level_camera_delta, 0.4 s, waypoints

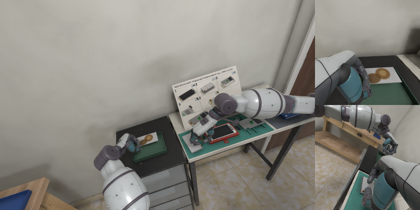R 90 687 477, -10 99 -8, -98 -12 -17, 4, tips 24 41 133, 26 76 135, 8 55 93. L -256 672 506, 47 85 26, 39 6 -92, 0, tips 24 -49 133, 28 -65 135, 9 -56 79. Camera 729, -13 61 78, 98 21 0

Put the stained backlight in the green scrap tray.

R501517502501502500499t500500500i500500500m500500500 L501530507500502500500t501491496i501508496m500500500
